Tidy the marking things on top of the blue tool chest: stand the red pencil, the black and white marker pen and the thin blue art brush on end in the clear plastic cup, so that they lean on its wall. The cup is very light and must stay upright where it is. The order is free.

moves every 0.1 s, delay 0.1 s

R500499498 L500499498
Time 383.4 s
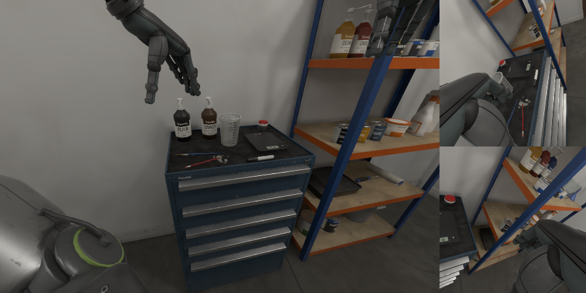C527 R589490360500600500562500578114t518487647i525624648m505625649r485625645l467623622e577499283 L469513352500600500438500422114t518513647i525376648m505376649r485375645l467377622e378480295

R500498498 L500498498
R500495497e499496500 L500495498e501496502
R500491497e499492500 L500491498e501492502
R501487497e500488501 L500486498e501487503
R501483497e499483500 L500482498e501483503
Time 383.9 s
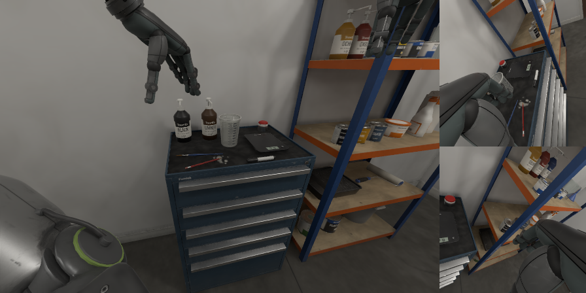C527 R589490360500600500562500578114t518487647i525624648m505625649r485625645l467623622e577499283 L469513352500600500438500422114t518513647i525376648m505376649r485375645l467377622e378480295

R500478498e499478500 L500478498e501479502
R500474498e498473499 L500474498e501475501
R500470498e496468498 L500470498e503471499
R500468497e495465496 L500467498e504470498
R500469497e496468498 L501470498e503471499
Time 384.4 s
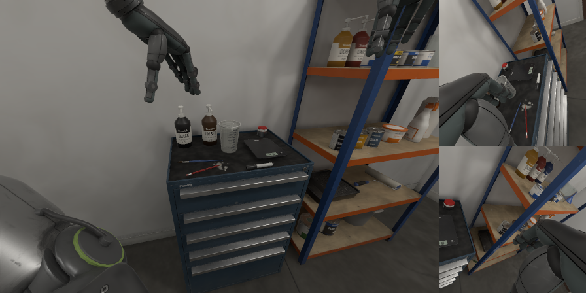C527 R589489360500600500562500578114t518487647i525624648m505625649r485625645l467623622e577497282 L469512352500600500438500422114t518513647i525376648m505376649r485375645l467377622e378479294

R500471497e497470499 L501471498e502472501
R500472498e498471499 L500472498e501472502
R500472498e498471500 L500471499e501473502
R500472498e498472500 L500471498e501473502
R500472497e498472500 L500471498e501473502
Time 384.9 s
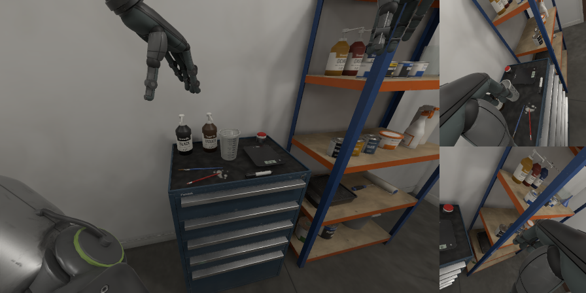C527 R589488360500600500562500578114t518487647i525624648m505625649r485625645l467623622e576496282 L469512352500600500438500422114t518513647i525376648m505376649r485375645l467377622e379479293

R500473497e499474500 L500473497e501474502
R500474497e499475501 L500474498e500475503
R500474498e499474500 L500474498e501474503
R500474498e499474500 L500474498e501474503
R500473498e498471499 L500472498e502473501
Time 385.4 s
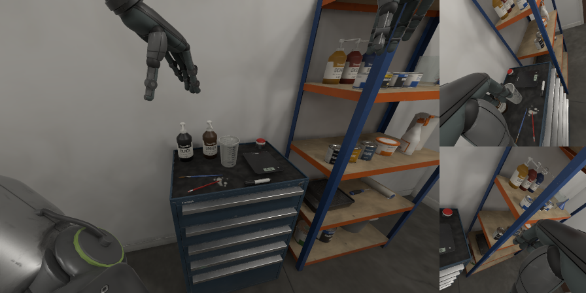C527 R589488360500600500562500578114t518487647i525624648m505625649r485625645l467623622e576497282 L469512352500600500438500422114t518513647i525376648m505376649r485375645l467377622e379479294

R500473497e498472499 L500473498e501473502
R501473497e499473500 L500473498e501474502
R501474497e500475501 L501474498e500474503
R501473497e499474500 L501473498e501473502
R500474497e499474500 L501473498e501474502
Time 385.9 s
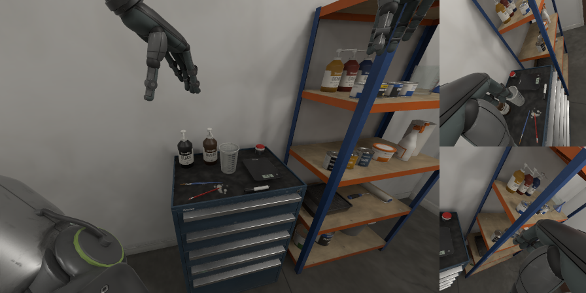C527 R589488360500600500562500578114t518487647i525624648m505625649r485625645l467623622e576497282 L469512352500600500438500422114t518513647i525376648m505376649r485375645l467377622e379479294

R500473497e497472499 L500472498e501473501
R500474497e498473500 L500473497e501474502
R500473497e498472499 L500472497e501474502
R500474497e499474501 L500474498e500475503
R500474497e499474500 L500474498e500474503
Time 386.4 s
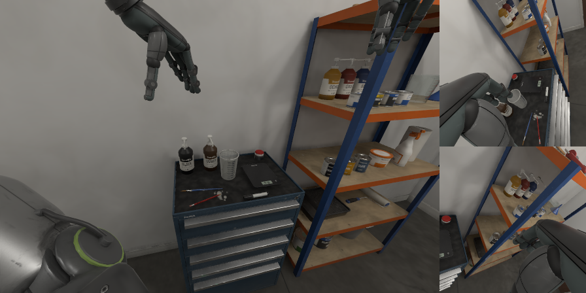C527 R589488360500600500562500578114t518487647i525624648m505625649r485625645l467623622e576497282 L469512352500600500438500422114t518513647i525376648m505376649r485375645l467377622e379479293

R500473498e498472499 L500473498e501473502
R500473498e498472500 L500472498e501473502
R500472497e498472500 L500472498e501473502
R500473496e499473500 L500473498e501473503
R500473497e498472500 L500473497e501473502
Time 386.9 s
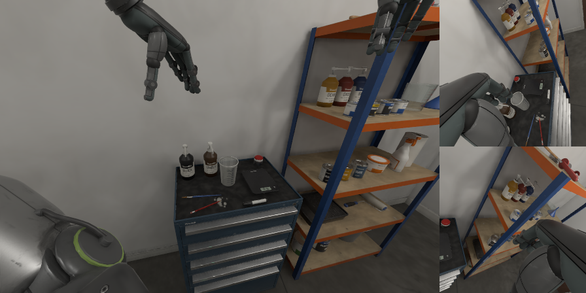C527 R589488360500600500562500578114t518487647i525624648m505625649r485625645l467623622e576498282 L469512352500600500438500422114t518513647i525376648m505376649r485375645l467377622e379480293

R500474497e498473500 L500473497e501473502
R500474497e498473500 L500473498e501474502
R500474497e498474500 L500474498e501474502
R501476497e500477501 L500476498e500476504
R501479497e502482504 L500479498e498478507
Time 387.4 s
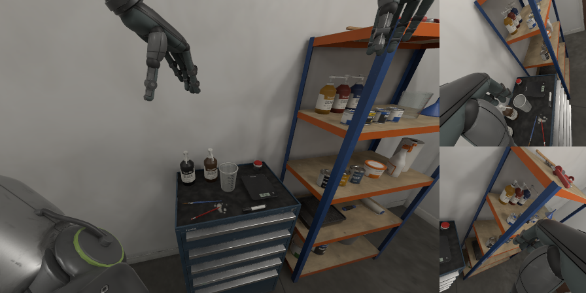C527 R589488360500600500562500578114t518487647i525624648m505625649r485625645l467623622e576498282 L469512352500600500438500422114t518513647i525376648m505376649r485375645l467377622e378480293

R500484497e502487504 L501483497e498482507
R500489498e500490502 L501488498e500487505
hold
hold
hold
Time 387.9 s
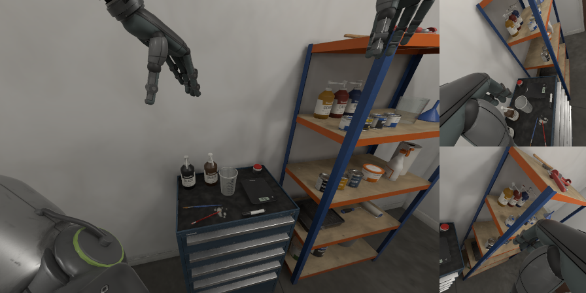C527 R589490360500600500562500578114t518487647i525624648m505625649r485625645l467623622e578500283 L469514352500600500438500422114t518513647i525376648m505376649r485375645l467377622e378480295

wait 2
L500499498
L499500500
L499502502
L498503503500501501500
L497504505
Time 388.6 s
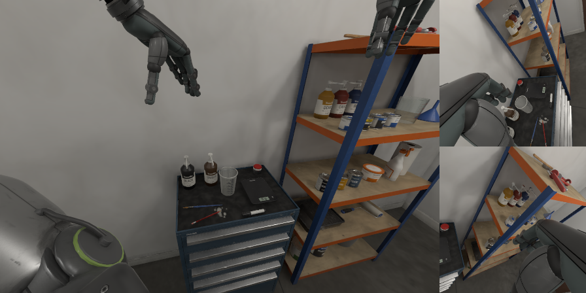C527 R589490360500600500562500578114t518487647i525624648m505625649r485625645l467623622e577499283 L469514353500600500438500422114t518513647i525376648m505376649r485375645l467377622e377481296

L497505506
L497506508501501501500
L497508509
L496510511501502501500
L496511512501502501500
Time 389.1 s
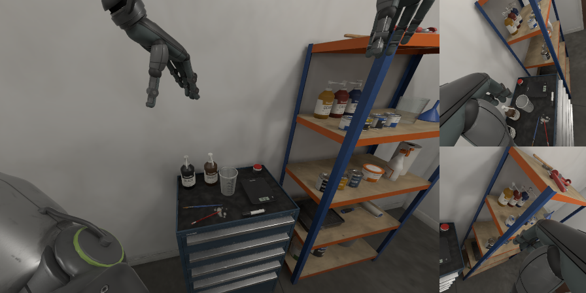C527 R589490360500600500562500578114t518487647i525624648m505625649r485625645l467623622e577499283 L468517356499600500437499423114t518513647i525376648m505376649r485375645l467377622e376484301

L496512514501502502500
L496514515
L496515516501502502500
L497517517
L496518518501502502500
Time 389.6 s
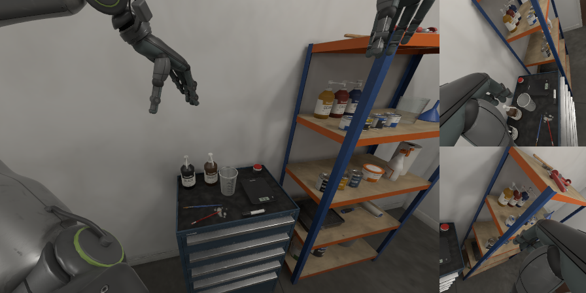C527 R589490360500600500562500578114t518487647i525624648m505625649r485625645l467623622e578499283 L466523364497600501434498425114t518513647i525376648m505376649r485375645l467377622e374492313

L497520520501502502500
L497522520501502502500
L498523521501502501500
L498525521501502501500
L499526522502502501500
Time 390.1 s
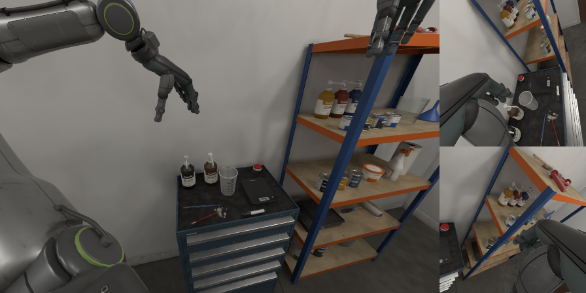C527 R589490360500600500562500578114t518487647i525624648m505625649r485625645l467623622e578499283 L465533374495600502432498427114t518513647i525376648m505376649r485375645l467377622e373504326

L500528522
L501529522502502501500
L502531521
L503532520502501501500e504536526
L503533520502501501500e506543529
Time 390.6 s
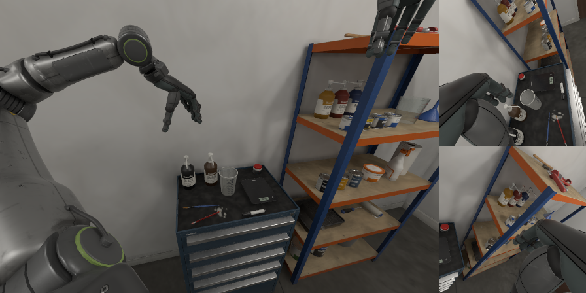C527 R589490360500600500562500578114t518487647i525624648m505625649r485625645l467623622e578499282 L465546384493600503430498428114t518513647i525376648m505376649r485375645l467377622e374518338

L505534520e507550530
L506535520502501500500e509549530
L507536519
L509537518502500500500
L510537516
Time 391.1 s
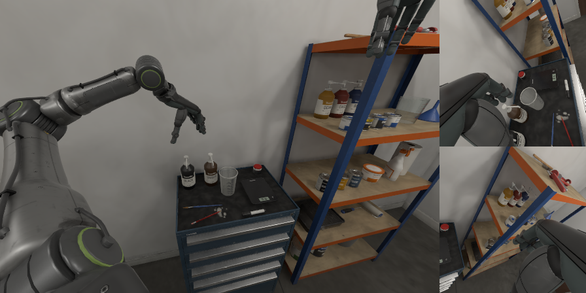C527 R589490360500600500562500578114t518487647i525624648m505625649r485625645l467623622e578500283 L468560393493600505430499429114t518513647i525376648m505376649r485375645l467377622e376534347

L511537515502499500500
L512538513
L514538512502499499500
L515538510
L515537509501498499500
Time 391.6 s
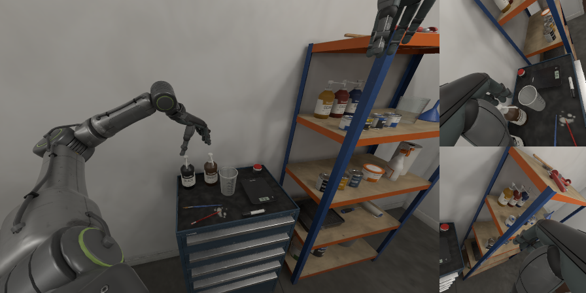C527 R589490360500600500562500578114t518487647i525624648m505625649r485625645l467623622e578499283 L473578401494600507430501428114t518513647i525376648m505375649r485375645l467377622e384560357

L516537508501498499500
L516537506501498499500
L517537504501498499500
L517536502501497499500
L518534501500497499500
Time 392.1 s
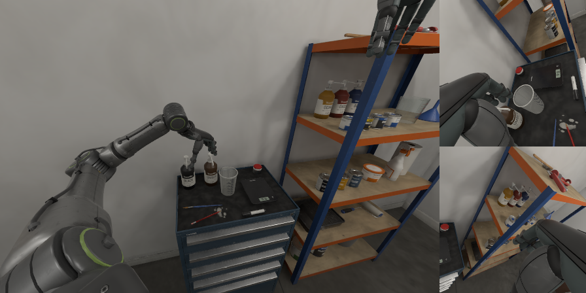C527 R589490360500600500562500578114t518487647i525624648m505625649r485625645l467623622e578499282 L480595405495600507433502426114t518513647i525376648m505375649r485375645l467377622e393582360

L518533499500497499500
L518533498500497499500
L518532497500497499500
L518530495500497499500
L518529494500496499500
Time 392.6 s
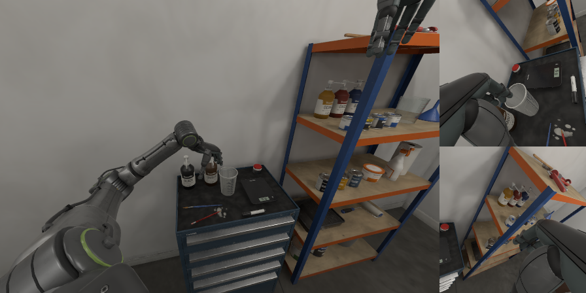C527 R589490360500600500562500578114t518487647i525624648m505625649r485625645l467623622e577499282 L488610405497600507436503423114t518513647i525376648m505375649r485375645l467377622e404601358

L518527493499496499500
L517526492499496499500
L516524492499497499500
L516523491499497499500
L515521490499497499500
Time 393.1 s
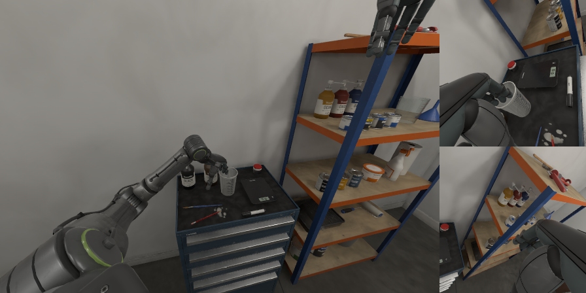C527 R589490360500600500562500578114t518487647i525624648m505625649r485625645l467623622e577499282 L495622403498600505441503420114t518513647i525376648m505375649r485375645l467377622e415617354

L514520490499497499500
L513518490499497499500
L513517490499497499500
L512515490499497499500
L511514490499497500500
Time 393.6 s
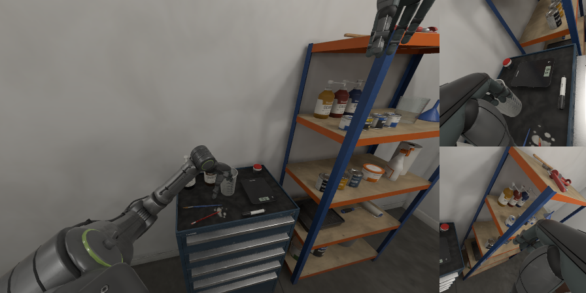C527 R589490360500600500562500578114t518487647i525624648m505625649r485625645l467623622e577499283 L501631399499600503445502417114t518513647i525376648m505375649r485375645l467377622e423627349

L510512491499497500500
L509511491499497500500
L508509492
L507508492499498499500
L506506493
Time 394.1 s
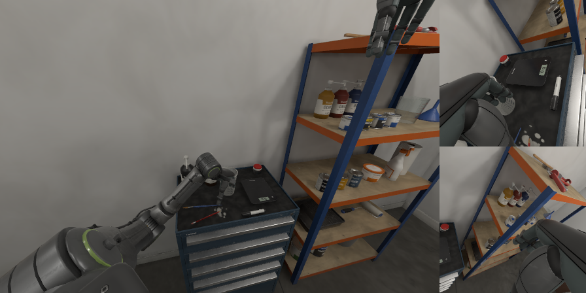C527 R589490360500600500562500578114t518487647i525624648m505625649r485625645l467623622e577499283 L505636396500600501448501415114t518513647i525376648m505375649r485375645l467377622e429633344

L505505494499499500500
L504503495
L503502496
L502501497500499500500
hold
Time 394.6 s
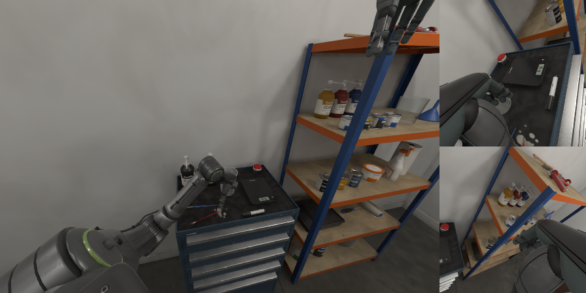C527 R589490360500600500562500578114t518487647i525624648m505625649r485625645l467623622e577499283 L507638395500600500449500414114t518513647i525376648m505375649r485375645l467377622e432636343

hold
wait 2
L500498498
L500497497
hold
L500497497
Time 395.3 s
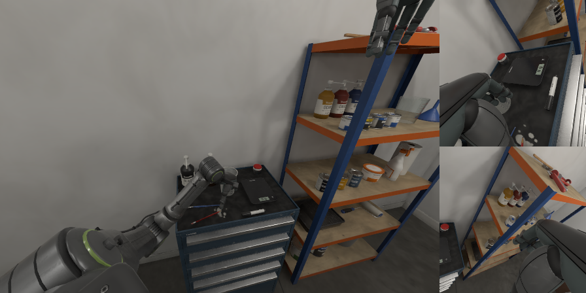C527 R589490360500600500562500578114t518487647i525624648m505625649r485625645l467623622e577499283 L507638394500600500450500414114t518513647i525376648m505375649r485375645l467377622e432636342

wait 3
Lm500501500
Li498500500m500518499r500510501l500502501
Li495500500m500548485r500544495l502524508
Li494500500m502563458r502572464l506560497
Lm503548445r503559441l509571465
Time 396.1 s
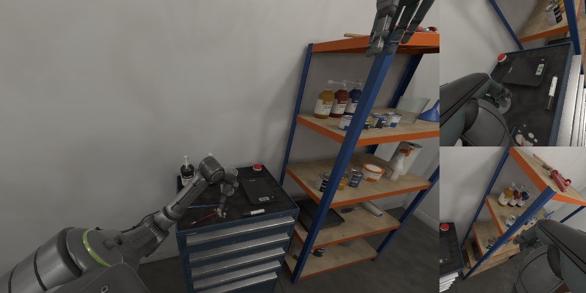C527 R589490360500600500562500578114t518487647i525624648m505625649r485625645l467623622e577499283 L507638394500600500450500414100t518513647i521376648m505414640r485409643l468395629e432636342

Li498500500m502521459r502527445l506544443
Lr501504472l502513459
Ll500499481
Lr500500498
L504503501499499499500t500497501i500503501r500500498l500499497
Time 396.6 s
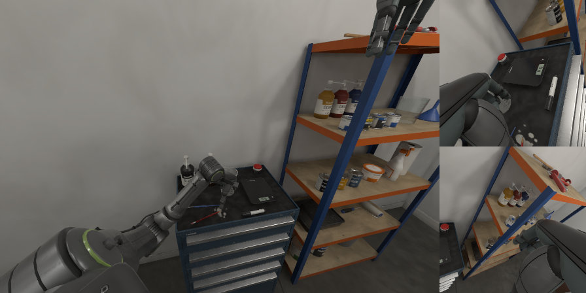C527 R589490360500600500562500578114t518487647i525624648m505625649r485625645l467623622e577499283 L507638394500600500450500414083t518513647i518376648m507448589r488453580l475454573e432636342

L511510505497495498500t500493501i500506501
L520518511495491497500t500491501i500509501
L528524515493486496500t500490500i500510500
L531527516492483496500t500490500i500510500
L530527515492480497500t499490500i499510500
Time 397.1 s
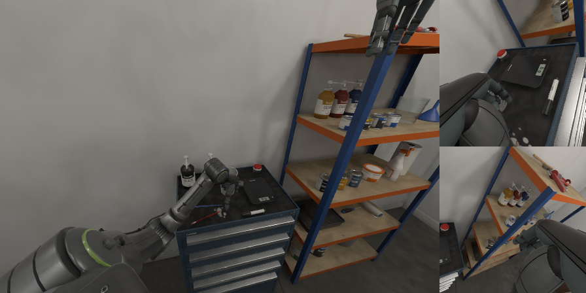C527 R589490360500600500562500578114t518487647i525624648m505625649r485625645l467623622e577499283 L514645398504600493460495409065t518501648i518389649m507449589r488453578l474453571e443639340

L526524512492479499500t500490499i500510499
L521520509493479501500t500490496i500510493
L517516506494479503500t500490489i500510488
L514513503495478505500t501490483i501509484
L512511502495478505500t501492485i501508488
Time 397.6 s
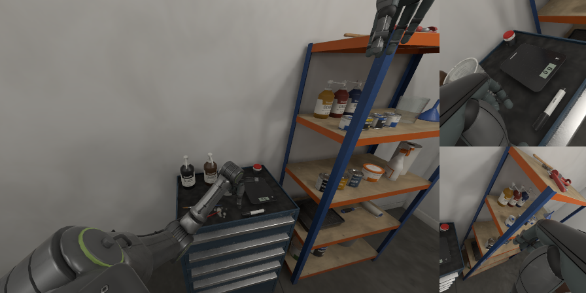C527 R588490360500600500562500578114t518487647i525624648m505625649r485625645l467623622e577499283 L524655403508598483489484402038t518483640i518407639m507449589r488453578l474453571e460640338

L511512501495479506500t501492491i501508493
L510519499495481505500t501492497i501509498
L509530495496483505500t501490499i501506500
L506536492497487503500i501505500
L503534491498492502500t500497500i500504500
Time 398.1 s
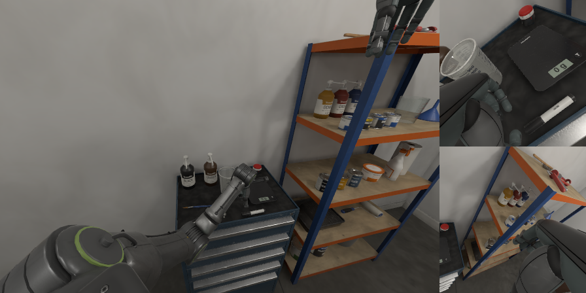C527 R588490360500600500562500578114t518487647i525624648m505625649r485625645l467623622e577499283 L528662403506597478517477404019t520471628i520419630m507449589r488453578l474453571e470639337

L500524492t500501500i500503500
L500512495t501500500
Lt500501499i500502499m500499500
Lt500497498i501505498m500499498r500499498l501500498
Lt500499500i500501500m500499500r500499500l501500500
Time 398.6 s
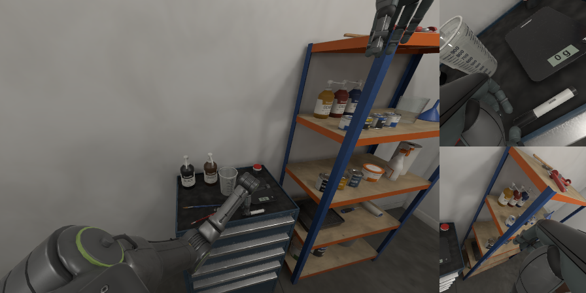C527 R588490360500600500562500578114t518487647i525624648m505625649r485625645l467623622e577499283 L529672401506597476524475406014t521468628i521423630m507448588r488453578l474453571e472642332

Lt500497500i500503499m500500499r500500499l501500499
L500500498t500500501i499498501m500500501r500500501l500500501
L499506497
L498513496
L498518496
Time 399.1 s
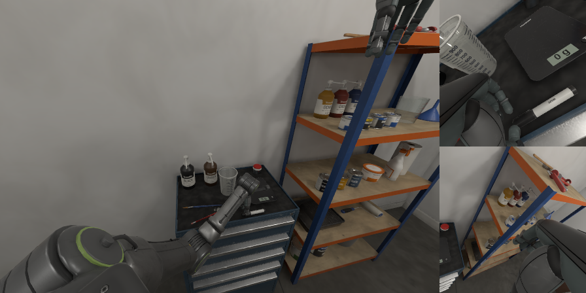C527 R588490360500600500562500578114t518487647i525624648m505625649r485625645l467623622e577499283 L528674401506597476524475406013t520466628i521423630m507448588r488452578l474453571e472643331

L499518497
L500513500502501500500
L500507502504503500500
L500503504506505501500
L499501505506506501500
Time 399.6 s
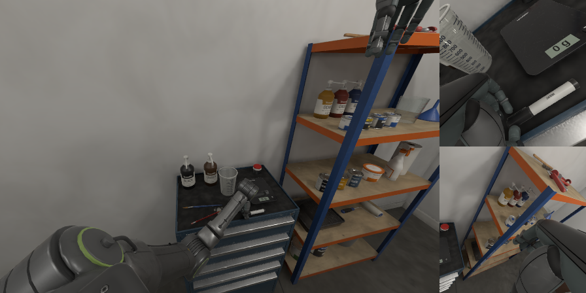C527 R588490360500600500562500578114t518487647i525624648m505625649r485625645l467623622e577499283 L528680401505598479522479405013t520466628i521423630m507448588r488452578l474453571e471645328

L499500505507506501500
L499500506507507501500i500499500
L500500506507507500500
L500500506506507500500
L500500505506506501500
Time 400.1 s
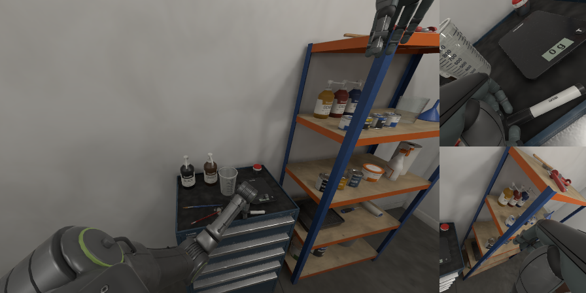C527 R588490360500600500562500578114t518487647i525624648m505625649r485625645l467623622e577499283 L528681405503599488512488401013t520466628i521422630m507448588r488452578l474453571e469647326

L499500505507506501500
L500500505507507501500
L500500505507507500500
L500500505507507500500
L499500505506506501500
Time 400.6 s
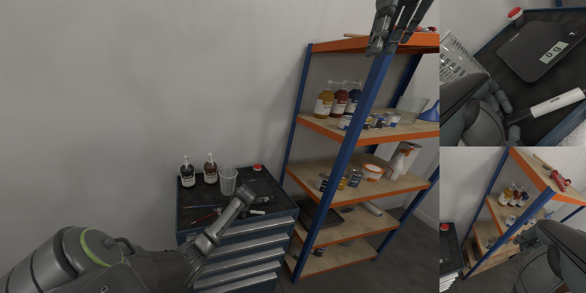C527 R588490360500600500562500578114t518487647i525624648m505625649r485625645l467623622e577499283 L528681408501600498502498400013t520466628i521422629m507448588r488452578l474453571e467648324

L499500504505505501500
L500500503504504500500
hold
L500499500502501500500
hold
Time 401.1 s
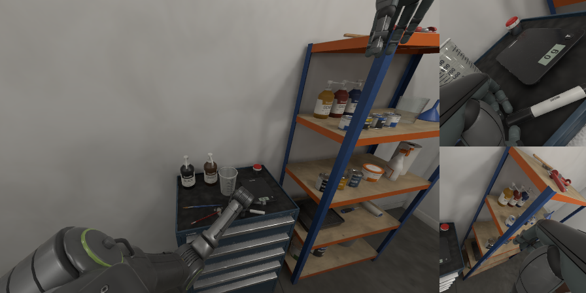C527 R588490360500600500562500578114t518487647i525624648m505625649r485625645l467623622e577499283 L527681410500600503496503400013t521466628i521422630m507448588r488452578l474453571e466649323

hold
Lt500499500
hold
Lt500497500i500503500
Lt500496500i500505500
hold
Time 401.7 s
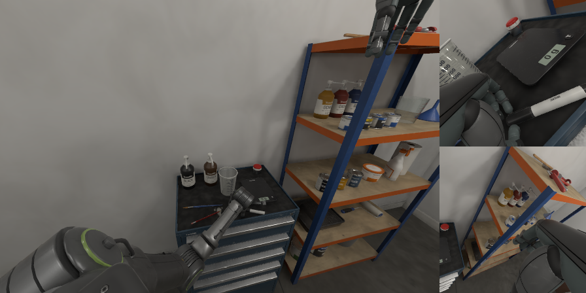C527 R588490360500600500562500578114t518487647i525624648m505625649r485625645l467623622e577499283 L527681410500600503497503400011t521464628i521424630m507448588r488452578l474453571e466649323

Li501505500
Lt500502500i500501500
Lt500500499i500502499m500500499r500500499l501500499
Lt501497498i501504498m500500496r500500496l501500497
Lt501495498i501505498
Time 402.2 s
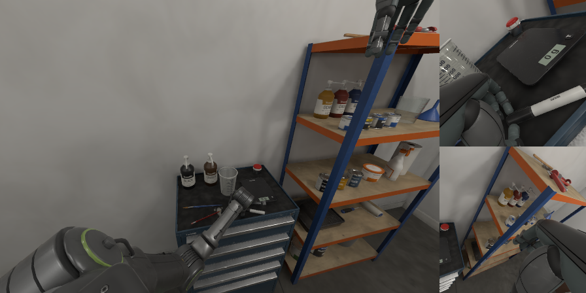C527 R588490360500600500562500578114t518487647i525624648m505625649r485625645l467623622e577499283 L527681410500600503497503400008t521463627i521427629m507448586r488452577l475453570e466649323

L500494499t501494498i501506498m500500496r500500496l501500497
L500486499m500500496r500500497l501499497
L498474500502502502500r500500497l501499497
L496462500504504506500m500500496r500499497l500500497
L493452502507507510500t500495499i500504499m500500496r500499497l500500497
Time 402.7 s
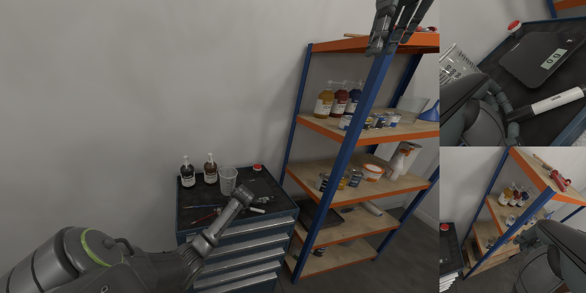C527 R588490360500600500562500578114t518487647i525624648m505625649r485625645l467623622e577499283 L527676411499600505495505400004t521461627i522430629m507448581r488452572l475452565e466649323

L491447503509509514500r500499497
L490445503510510516500i501505498m500499497r500499497l500499497
L490443504511510517500t500494498i501506498
L489443505512510518500
L488443507512510519500m500499499r499498499l500499499
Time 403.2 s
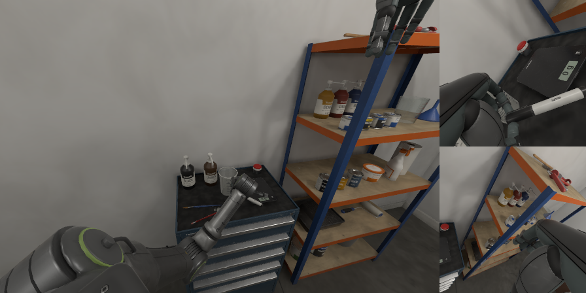C527 R588490360500600500562500578114t518487647i525624648m505625649r485625645l467623622e577499283 L522654413480596520480516403004t521460627i522430629m507447576r489451568l474452561e469646327

L488443510511510519500
L488443512510509519500
L488443515510508520500
L488443518511507520500
L488443521511506520500
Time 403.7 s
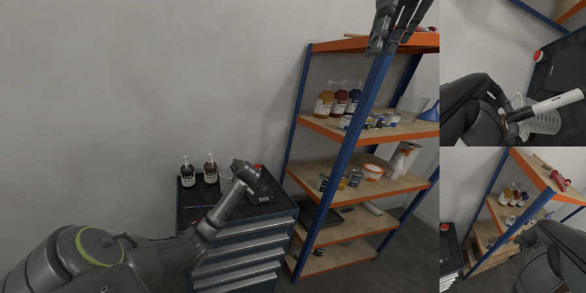C527 R588490360500600500562500578114t518487647i525624648m505625649r485625645l467623622e577499283 L515627421457580541459523412005t521460627i521430630m507446575r488449567l474451561e473639336

L488444523511505520500
L488447526510505521500
L489454529510506521500
L489465532509507521500
L489477536509507521500
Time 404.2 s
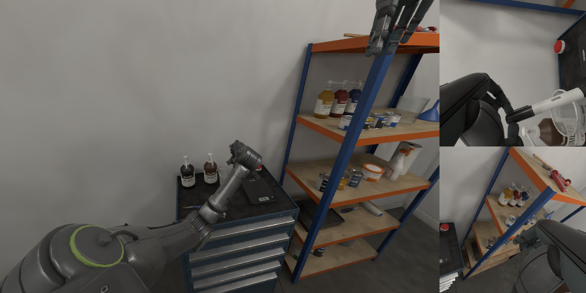C527 R588490360500600500562500578114t518487647i525624648m505625649r485625645l467623622e577499283 L510606432441560554447522418005t521460627i521430630m507446575r488449567l474451560e474632344

L490491539507508520500
L491502540506508518500
L493509535505508515500
L495512528504507512500
L497510518503505508500
